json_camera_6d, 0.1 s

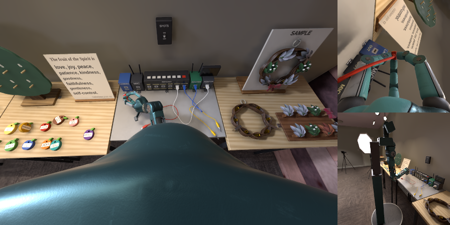R -255 -96 719, -83 -46 32, -9 -46 -88, 7, tips 0 -12 151, 12 7 152, -8 5 150. Base. Head 1 64. Camera 717, 0 -44 -90
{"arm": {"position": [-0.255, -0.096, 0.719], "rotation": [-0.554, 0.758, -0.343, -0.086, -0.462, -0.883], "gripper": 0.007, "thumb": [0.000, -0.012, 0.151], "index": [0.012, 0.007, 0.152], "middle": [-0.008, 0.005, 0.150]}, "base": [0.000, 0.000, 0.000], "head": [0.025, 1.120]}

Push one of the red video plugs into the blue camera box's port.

{"arm": {"position": [-0.262, -0.110, 0.730], "rotation": [-0.634, 0.643, -0.429, 0.018, -0.542, -0.840], "gripper": 0.000, "thumb": [0.000, -0.002, 0.146], "index": [-0.003, -0.001, 0.144], "middle": [0.002, -0.001, 0.144]}, "base": [0.000, 0.000, 0.000], "head": [0.025, 1.120]}
